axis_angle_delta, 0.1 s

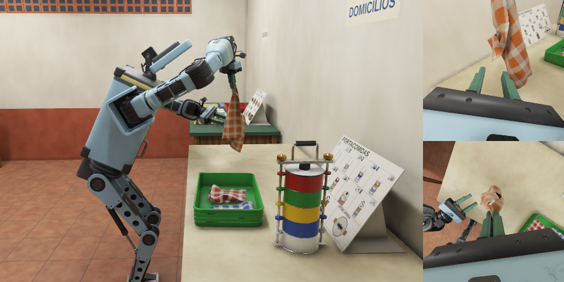R 527 -61 424, 20 16 -97, 62 -79 0, 2. L 497 51 229, 82 -54 -22, -57 -69 -45, 36. Base. Camera 264 -1730 580, 9 96 -25, 100 -9 0

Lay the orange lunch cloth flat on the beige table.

right position: -0.1 0.0 0.0; rotation: 0.00 0.00 -1.00 4.0; gripper: 0.6
left position: 0.3 -0.4 0.5; rotation: 0.12 -0.93 0.35 4.3
base: 0.0 0.0 0.0
